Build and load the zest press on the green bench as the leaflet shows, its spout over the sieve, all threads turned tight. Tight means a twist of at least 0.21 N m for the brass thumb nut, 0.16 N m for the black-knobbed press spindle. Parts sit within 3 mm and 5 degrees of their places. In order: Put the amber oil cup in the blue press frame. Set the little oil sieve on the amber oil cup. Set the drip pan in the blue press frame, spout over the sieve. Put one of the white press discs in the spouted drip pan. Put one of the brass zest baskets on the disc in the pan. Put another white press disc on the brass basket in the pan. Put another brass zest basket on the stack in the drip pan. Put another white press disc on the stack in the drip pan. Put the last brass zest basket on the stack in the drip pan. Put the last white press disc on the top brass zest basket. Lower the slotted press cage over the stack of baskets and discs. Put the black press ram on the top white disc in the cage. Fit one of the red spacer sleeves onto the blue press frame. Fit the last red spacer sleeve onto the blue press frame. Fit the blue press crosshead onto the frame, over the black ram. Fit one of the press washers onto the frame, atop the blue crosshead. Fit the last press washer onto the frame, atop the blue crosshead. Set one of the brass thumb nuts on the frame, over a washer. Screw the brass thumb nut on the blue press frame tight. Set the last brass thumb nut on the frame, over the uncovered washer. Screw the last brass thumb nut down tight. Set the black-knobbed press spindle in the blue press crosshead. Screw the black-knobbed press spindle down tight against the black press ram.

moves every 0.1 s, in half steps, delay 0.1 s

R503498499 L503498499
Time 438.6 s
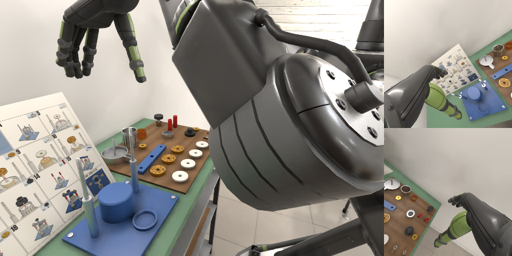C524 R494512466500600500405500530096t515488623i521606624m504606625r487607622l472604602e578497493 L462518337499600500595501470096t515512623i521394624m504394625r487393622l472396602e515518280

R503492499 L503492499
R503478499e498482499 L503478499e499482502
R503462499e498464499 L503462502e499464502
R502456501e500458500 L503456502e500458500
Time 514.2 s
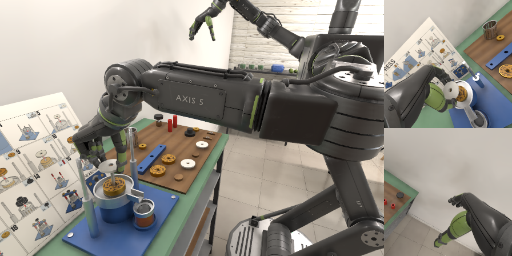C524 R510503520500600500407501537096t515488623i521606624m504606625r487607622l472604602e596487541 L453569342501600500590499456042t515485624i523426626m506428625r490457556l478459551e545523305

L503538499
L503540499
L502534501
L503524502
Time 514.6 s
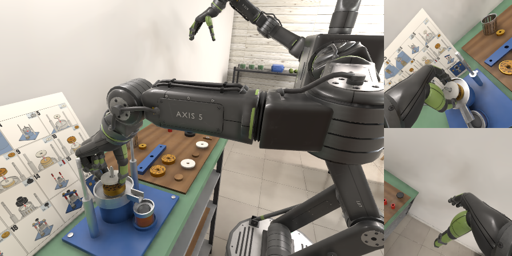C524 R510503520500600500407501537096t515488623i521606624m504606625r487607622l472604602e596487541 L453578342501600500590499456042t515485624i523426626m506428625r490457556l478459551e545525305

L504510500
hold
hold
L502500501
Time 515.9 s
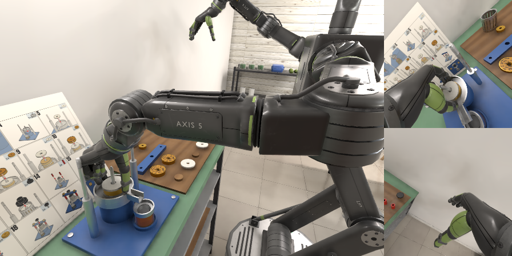C524 R510503520500600500407501537096t515488623i521606624m504606625r487607622l472604602e596487541 L453581342501600500590499456059t515492624i523418626m506418625r490458559l478459554e545525306

Lt500498500m501497500r500499503l500500503
Li501498499r500500502l500500502
Lm500497500
hold
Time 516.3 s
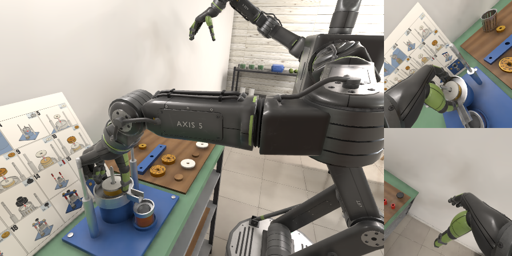C524 R510503520500600500407500537096t515488623i521606624m504606625r487607622l472604602e596487541 L453581342501600500590499456058t515490624i524417625m507417625r490459564l478460558e545525306

L502494501t500505500i500492500m500491500r500500502l500500501
L502472501t500506500i500490500m500489500r500500502
L502444504500502500500i500489500m500489500r500501501
L510418515500508500500t500503500i500498500m500497500
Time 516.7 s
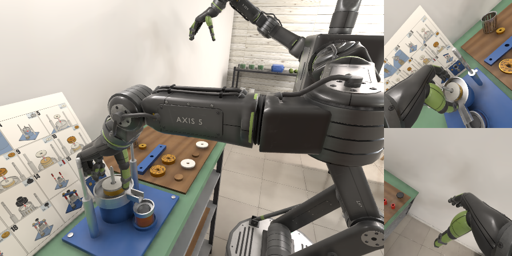C524 R509503520501600500407501537096t515488623i521606624m504606625r487607622l472604602e596487541 L453578342501600500590499456071t515495624i524409625m507408625r490459566l478460559e545525306

L517406531500514500500i500502500m500502500
L525420552500524500500m500504500e491486504
L533448570500532500500
L537476580500536500500
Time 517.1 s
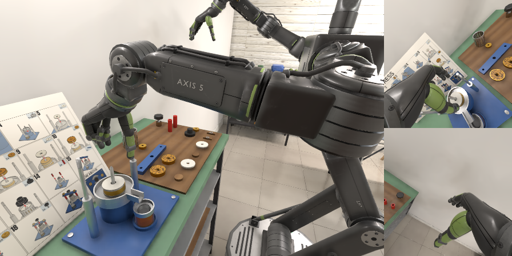C524 R510503520500600500407500537096t515488623i521606624m504606625r487607622l472604602e596487541 L457561351501600500583500444073t515497624i524409625m507409625r490460566l478460559e544522306

L538498581500538500500
L538508581500538500500
L538512581500538500500
L539514579502538501500
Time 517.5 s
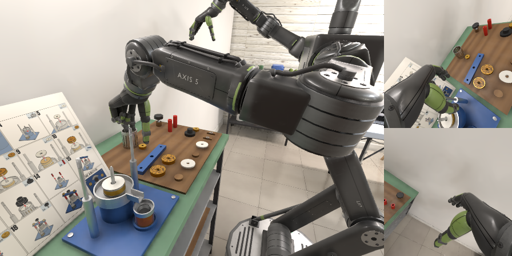C524 R509503520501600500407501537096t515488623i521606624m504606625r487607622l472604602e596487541 L465561370500600499560499420073t515497624i524409625m507409625r490460566l478460559e540524309

L539516579503536499500
L538520581501536498500
L537526580500538500500
L534542576500536500500
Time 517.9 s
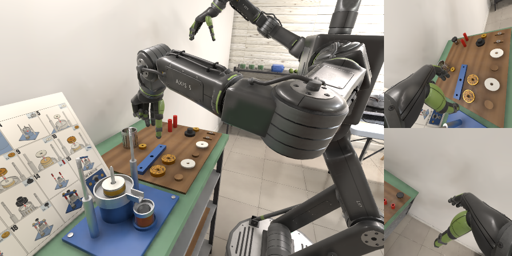C524 R510503520500600500407500537096t515488623i521606624m504606625r487607622l472604602e596487541 L473566388500600499536500407072t515497624i524409625m507409625r490460566l478460559e534529314

L532556568500532500500
L527568553502524501500
L520574537502516501500e492528518
L513578522500510500500e494522515
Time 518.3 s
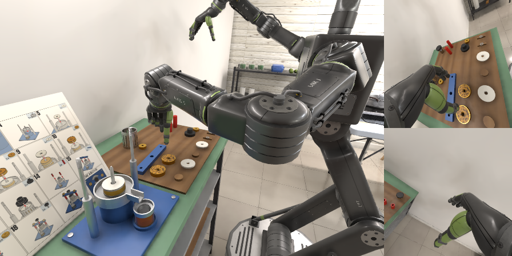C524 R510503520500600500407501537096t515488623i521606624m504606625r487607622l472604602e596487541 L478581400500600500517500402072t515497624i524409625m507409625r490460566l478460559e530536320

L507572509500506500500e498522511
L505556503e502524508
L504536500e501516505
L502514501
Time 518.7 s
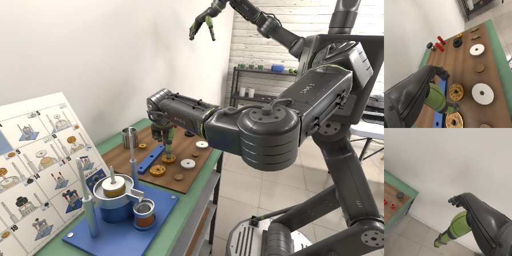C524 R510503520500600500407500537096t515488623i521606624m504606625r487607622l472604602e596487541 L479594401500600500515500401072t515497624i524409625m507409625r490460566l478460559e530540322

L502502501
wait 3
L503498499
hold
L501498498
hold
hold
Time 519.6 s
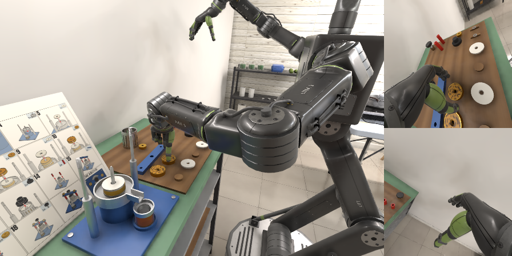C524 R510503520500600500407501537096t515488623i521606624m504606625r487607622l472604602e596487541 L479594401500600500515500401072t515497624i524409625m507409625r490460566l478460559e530540322

hold
L504512500t500495500i500507500m500505500
L504526500
L503530502t500495500i500506500m500505500
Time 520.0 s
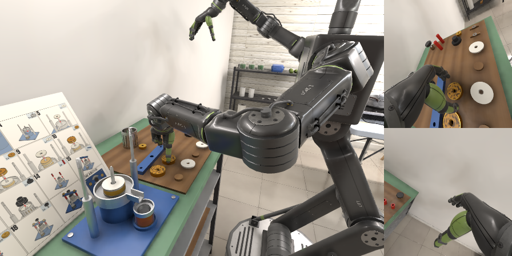C524 R510503520500600500407501537096t515488623i521606624m504606625r487607622l472604602e596487541 L479597401500600500515500401065t515494624i524415625m507413625r490460566l478460559e530541322

L503524502t500496500i500506500m500505500
L503512499t500496500i500506500m500505500
L503502499t500496500i500505500m500505500
Lt500496500i500505500m500505500
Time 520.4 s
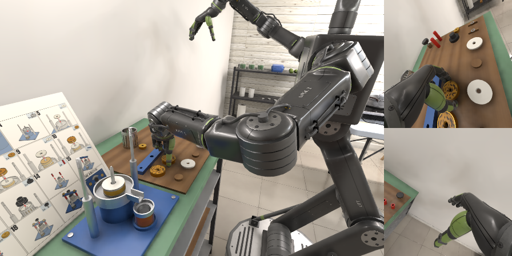C524 R510503520500600500407501537096t515488623i521606624m504606625r487607622l472604602e596487541 L479601401500600500515500401054t515489624i524421625m506419625r490460566l478460559e531542323

Lt500496500i500505500m500505500
Lt500496500m500505500
Lt500496500i500504500m500504500
Lt500501500i500499500m500504500
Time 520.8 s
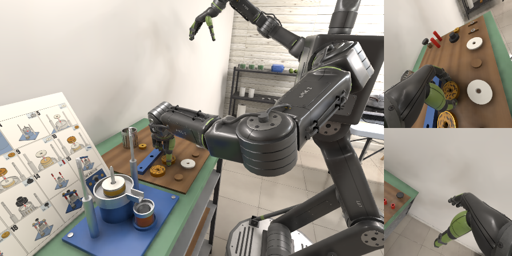C524 R510503520500600500407501537096t515488623i521606624m504606625r487607622l472604602e596487541 L479601401500600500515500401045t515486624i524425625m506425625r490460566l478460559e531542323

Lt500501500m500505500
Lt500494500i499502500m500501500
Lt501487498i499505499m500502499r500500498l501500498
Lt501482497i499508499m500504498r500500497
Lt501485498m500506498l501499497
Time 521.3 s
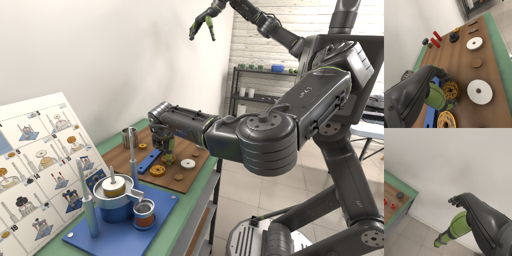C524 R510503520500600500407501537096t515488623i521606624m504606625r487607622l472604602e596487541 L479601401500600500515500401043t515483624i524425625m506425625r490460564l479460558e531542323

Li499509499m500508498r500500497
Lr500500497l500500498
L503494499t501486498r500500497l500500498
L503472499
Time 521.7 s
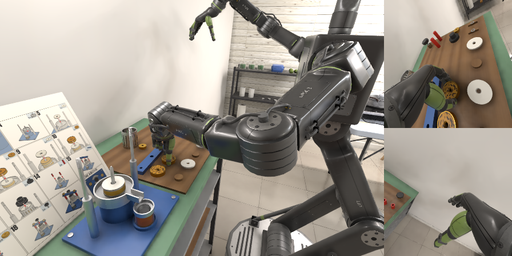C524 R510503520500600500407501537096t515488623i521606624m504606625r487607622l472604602e596487541 L479601401500600500515500401043t515484624i523426625m507426625r490460561l479460555e531542323

L502442501t501485498r500500497l500499498
L502414501
L502396501
L501388498r499499498l500499498
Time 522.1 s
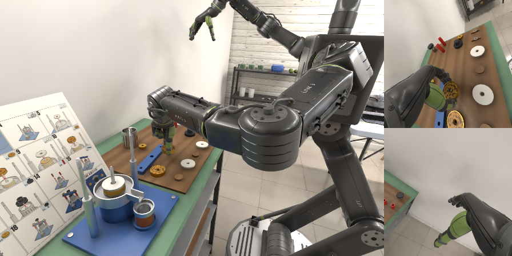C524 R510503520500600500407501537096t515488623i521606624m504606625r487607622l472604602e596487541 L479584401500600500515500401043t515484624i523426625m507426625r491460558l479459553e530537321

L500388496500498500500
L495390485500492500500e494460494
L490394471500486500500r500498499
L481412449500476500500
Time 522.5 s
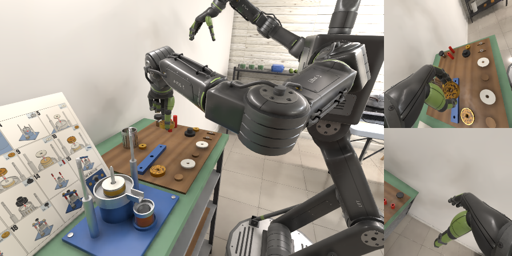C524 R510503520500600500407501537096t515488623i521606624m504606625r487607622l472604602e596487541 L478563399499600500519500402043t515484624i523426625m507426625r490459556l478458551e529531320

L472430433500468500500
L467452422500464500500
L466470420501462498500
L466480420500462500500
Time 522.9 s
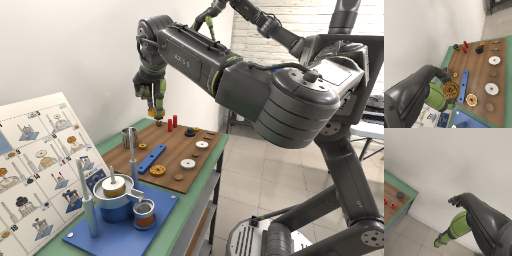C524 R510503520500600500407500537096t515488623i521606624m504606625r487607622l472604602e596487541 L472550384500600500542500409043t515484624i523426625m507426625r490458556l478458551e533524315

L468486421500462500500
L468488421498462499500
L468488421498462499500
L466488420499462502500
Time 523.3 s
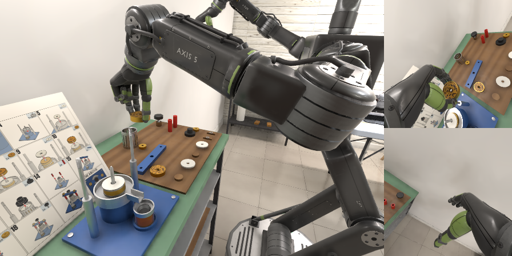C524 R510503520500600500407501537096t515488623i521606624m504606625r487607622l472604602e596487541 L463547364501600501569500428043t515484624i523426625m507426625r490458556l478458551e540521309

L468494421499462502500
L469512423500464500500
L472534430500466500500
L479554448497474501500
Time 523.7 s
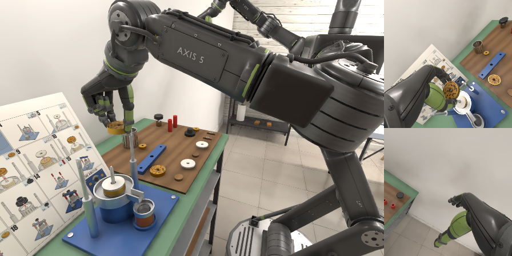C524 R510503520500600500407500537096t515488623i521606624m504606625r487607622l472604602e596487541 L456551347501600501586500449043t515484624i523426625m507426625r490458556l478458551e543521306

L490562471499486502500
L496554486500494500500
L500536496
L503516502499498502500
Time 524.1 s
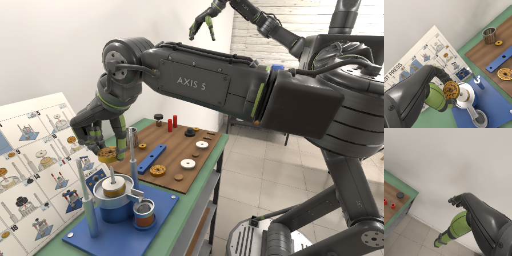C524 R509503520500600500407501537096t515488623i521606624m504606625r487607622l472604602e596487541 L454562342501600501589500455043t515484624i523426625m507426625r490458556l478458551e545521305

hold
L504496500
hold
L502498501
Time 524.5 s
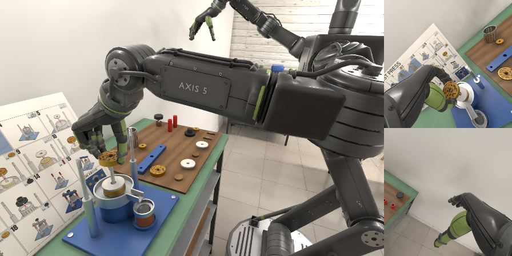C524 R510503520500600500407501537096t515488623i521606624m504606625r487607622l472604602e596487541 L454563342500600501590500456043t515484624i523426625m507426625r490458556l478458551e545521305

L500508500501502498500
L500518500
L502518501503500499500
L503514502
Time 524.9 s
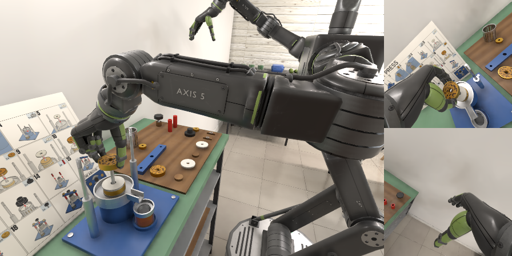C524 R509503520500600500407501537096t515488623i521606624m504606625r487607622l472604602e596487541 L453566342501600501589500455043t515484624i523426625m507426625r490458556l478458551e545522305

L502518501
L502526501
L502534501
L503538502
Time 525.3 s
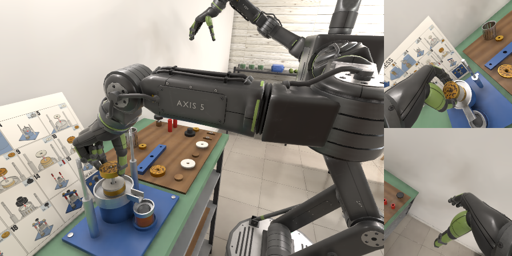C524 R510503520500600500407500537096t515488623i521606624m504606625r487607622l472604602e596487541 L453571342501600502589500455043t515484624i523426625m507426625r490458556l478458551e545523305

L503532502
L502520501
hold
L503500502
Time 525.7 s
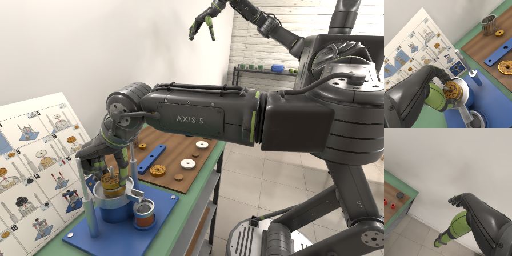C524 R509503520500600500407501537096t515488623i521606624m504606625r487607622l472604602e596487541 L453578342501600502589500455043t515484624i523426625m507426625r490458556l478458551e545524305

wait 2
Lt501489499i500506499m499505499r500499500
Lt500496500i500502500m500502500
Lt500501500i500499500m500499500r500501500
Lt500503500i500497500m501497500r500501500
Lt500505500i500495500m500495500
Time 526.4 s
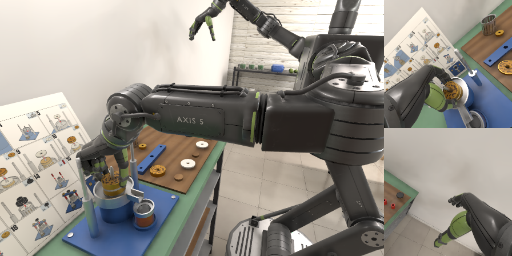C524 R510503520500600500407501537096t515488623i521606624m504606625r487607622l472604602e596487541 L453578342501600502589500455046t515486625i524425625m506425625r490458556l478458551e545524305

Lt500507500i500491500m500491500r500501504l501502502
Lt500503500i500493500l500501502
Lr500501507l500502505
hold
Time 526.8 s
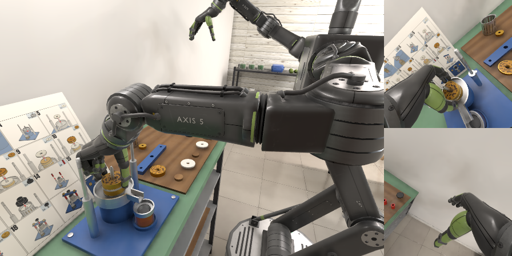C524 R510503520500600500407501537096t515488623i521606624m504606625r487607622l472604602e596487541 L453578342501600502589500455060t514491625i524416625m507417625r490459560l478459553e545524305

Lr500500504
Ll500500502
Lr500500502
Ll500500502
L502492501t500506500i500494500m500494500
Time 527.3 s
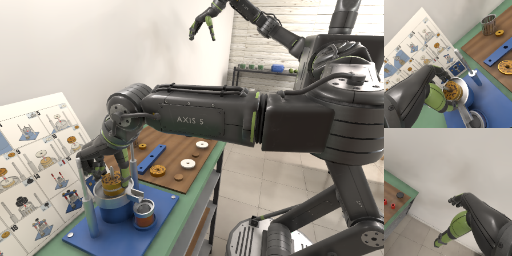C524 R510503520500600500407501537096t515488623i521606624m504606625r487607622l472604602e596487541 L453578342501600502589500455059t515491625i524416625m507416625r490460565l478460558e545524305

L503470502l501500501
L505444508m500495500l501500501e498486499
L511424525500504500500e498480499
L518416548500506500500e492490505
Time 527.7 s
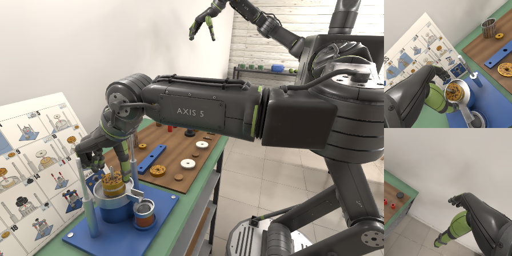C524 R509503520501600500407501536096t515488623i521606624m504606625r487607622l472604602e596487541 L453572343501600502589500455070t514496625i524411625m507411625r490460566l479461559e545523305

L528438575497508501500e489500507
L537466594497510501500e485502510
L543484600500512500500
L551494598500512500500
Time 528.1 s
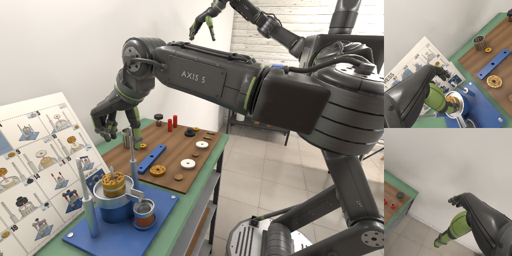C524 R510503520500600500407501537096t515488623i521606624m504606625r487607622l472604602e596487541 L460559360500600501586500449071t514497625i524410625m507410625r490460566l479461559e543522307

L565498590500512500500
L578496581500512500500
L587496570500512500500
L592502564500512500500
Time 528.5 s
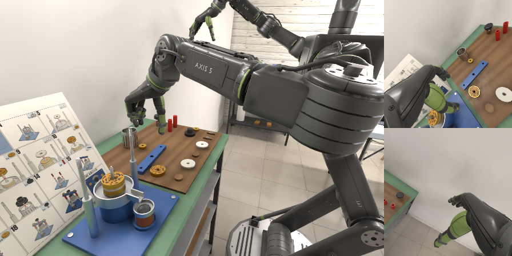C524 R509503520501600500407501537096t515488623i521606624m504606625r487607622l472604602e596487541 L474559379500600501581500442071t514497625i524410625m507410625r490460566l479461559e542522307

L589516557500512500500
L582530551500510500500
L563552539500508500500
L545568529500506500500
